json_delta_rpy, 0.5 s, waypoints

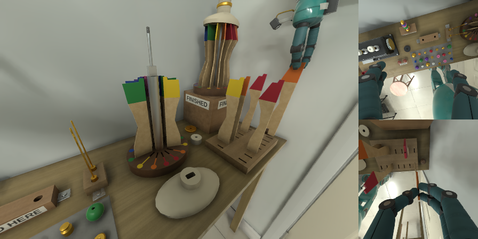R 443 -475 1042, -12 -10 -99, 30 -95 6, 0, tips 0 -7 145, 12 8 146, -12 8 146. L 340 322 1126, 1 0 -100, 0 -100 0, 126, tips 0 75 145, 12 -74 147, -12 -74 147. Base. Head -19 27. Camera 194 -30 1054, 84 -29 -45, -32 -95 0

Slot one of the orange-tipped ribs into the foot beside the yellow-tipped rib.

{"right": {"position": {"x": -52.5, "y": 57.2, "z": 9.5}, "rotation": {"roll": -0.8, "pitch": 0.1, "yaw": -31.2}, "thumb": {"thumb_x": 0.0, "thumb_y": 19.6, "thumb_z": -11.1}, "index": {"index_x": 0.0, "index_y": -15.0, "index_z": -7.6}, "middle": {"middle_x": 0.0, "middle_y": -15.0, "middle_z": -7.5}}, "left": {"position": {"x": 0.0, "y": 0.0, "z": 0.1}}, "base": {"forward": 0.0, "left": -0.1, "turn_left": 0.0}, "head": {"pan": 0.1, "tilt": -0.1}}
